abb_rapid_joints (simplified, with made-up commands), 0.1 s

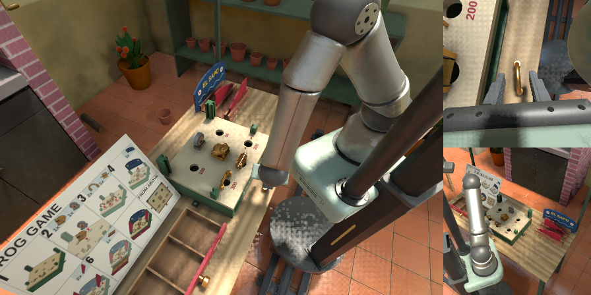R joints -77 38 13 134 -50 42 -4, 134 279 60, 38 -33 -87, -65 -76 1, 38. Torso joints 541. Base. Camera -174 614 752, 56 -28 -78, -46 -89 -1
MoveAbsJ [-76.9,38.0,12.6,133.8,-49.5,41.7,-4.2], v10, fine, tool0;
g_MoveTo 38.4;
Set_torso [541.0];
Set_base [0.0,0.0,0.0];

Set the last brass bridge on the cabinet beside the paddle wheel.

MoveAbsJ [-78.4,41.1,10.8,133.4,-52.5,39.1,-0.7], v150, fine, tool0;
